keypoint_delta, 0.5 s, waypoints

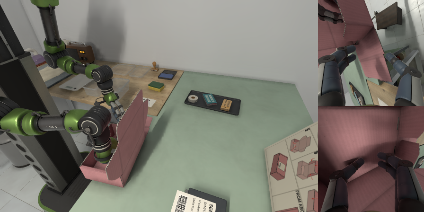R -176 557 433, 20 85 48, 24 -52 82, 30, tips 0 -24 146, 12 23 147, -12 24 147. L -217 548 643, 43 67 -60, -40 74 54, 70, tips 0 44 145, 12 -43 146, -12 -43 146. Base. Camera 588, -3 59 80, 100 4 0

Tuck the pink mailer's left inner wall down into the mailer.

R500504499497507491502495510t500489503i500500500m500499500 L530474494496503498460498473t500500500i500499500m500500500 B500500500
